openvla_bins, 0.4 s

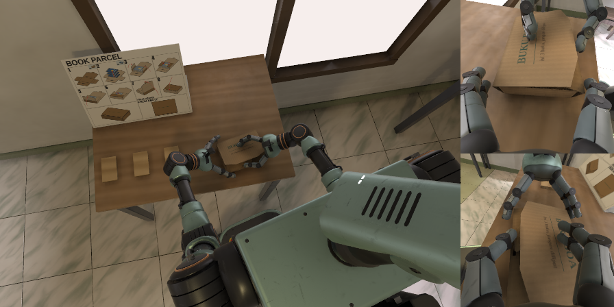R 56 4 1149, -87 30 40, -27 -96 11, 66, tips 0 -42 146, 12 40 146, -12 41 147. L -21 13 1176, 72 -11 68, 39 88 -27, 126, tips 0 85 140, 12 -86 140, -12 -84 141. Base. Camera 1151, 2 -32 -95

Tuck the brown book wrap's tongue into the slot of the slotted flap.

128 128 128 128 129 128 103 128 128 128 128 128 128 128 128 128 133 127 129 128 130 131 255 128 127 127 128 131 129 128 130 129 128 128 128
